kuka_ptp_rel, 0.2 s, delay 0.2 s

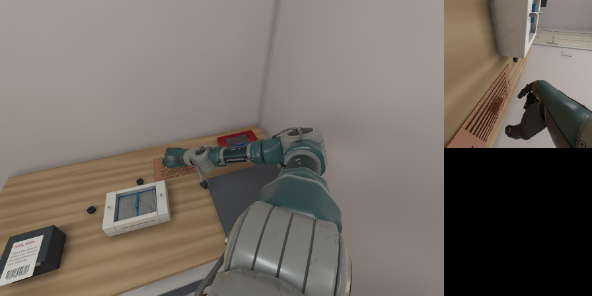R joints -9 70 -19 87 -26 -9 32, 520 -531 62, 54 -62 -57, 75 66 1, 44, tips 15 7 125, 15 87 125, 7 44 74, -10 40 66, -21 39 59. Torso joints 746. Base. Head -64 44. Camera 87 -81 692, 31 -65 -69, -90 -43 0

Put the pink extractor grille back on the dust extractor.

GRIP(44.4)
